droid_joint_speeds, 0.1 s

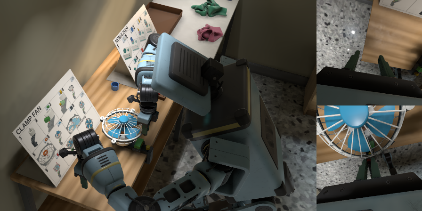R joints 137 14 -90 115 103 -87 110, 376 6 139, 1 0 -100, -17 -99 0, 11. L joints 129 55 -84 100 -85 100 36, 531 311 152, 1 0 -100, -17 -99 0, 53. Torso joints 305. Base. Camera 229 1087 1303, 7 -73 -68, -98 -17 8

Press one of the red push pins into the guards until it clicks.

[0.00, 0.00, 0.00, -0.01, 0.00, 0.00, -0.01, 0.78, 0.00, -0.01, 0.00, -0.01, 0.00, 0.00, -0.01, 0.52, 0.000, 0.000, 0.000, 0.00]
